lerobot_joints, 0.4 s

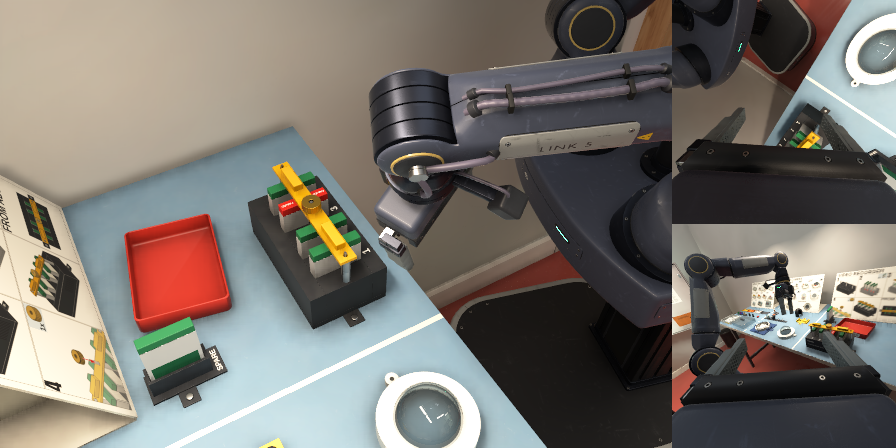R joints 18 -50 -10 139 57 79 91, 222 -140 1185, 55 82 -15, 81 -57 -13, 110. L joints 11 26 21 76 -6 94 -39, 451 187 1067, -26 -34 -90, 73 55 -42, 110. Torso joints 480. Camera 653 658 1603, -13 -67 -73, -97 22 -3
{"right_j1.pos": 18.4, "right_j2.pos": -49.8, "right_j3.pos": -10.0, "right_j4.pos": 139.2, "right_j5.pos": 56.7, "right_j6.pos": 78.6, "right_j7.pos": 91.1, "right_grip.pos": 100, "left_j1.pos": 10.7, "left_j2.pos": 26.4, "left_j3.pos": 20.9, "left_j4.pos": 76.2, "left_j5.pos": -6.4, "left_j6.pos": 94.1, "left_j7.pos": -39.2, "left_grip.pos": 100, "t1.pos": 480.2}

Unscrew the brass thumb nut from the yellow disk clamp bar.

{"right_j1.pos": 18.4, "right_j2.pos": -49.7, "right_j3.pos": -10.0, "right_j4.pos": 139.1, "right_j5.pos": 56.7, "right_j6.pos": 78.7, "right_j7.pos": 91.2, "right_grip.pos": 100, "left_j1.pos": -4.4, "left_j2.pos": 40.6, "left_j3.pos": 24.5, "left_j4.pos": 59.7, "left_j5.pos": -24.9, "left_j6.pos": 95.5, "left_j7.pos": -59.2, "left_grip.pos": 100, "t1.pos": 479.5}
